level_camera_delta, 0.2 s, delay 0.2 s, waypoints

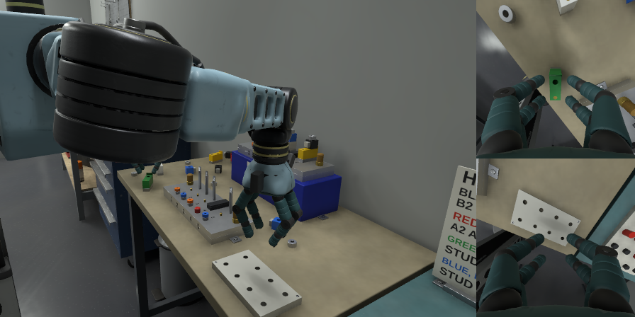R 58 297 519, 0 100 0, 85 0 -53, 32, tips 19 -24 131, 19 24 131, -19 24 131, -19 -24 131. L -295 369 1039, 0 100 0, 100 0 3, 32, tips 19 24 131, 19 -24 131, -19 -24 131, -19 24 131. Base. Camera 1288, 1 30 95, 100 -2 0

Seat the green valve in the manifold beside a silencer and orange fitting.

R499500499500500500499t500501500i500500500m500500500r500500500 L500506500500500500501t500499499i500500500m500500500r500500500 B500500500
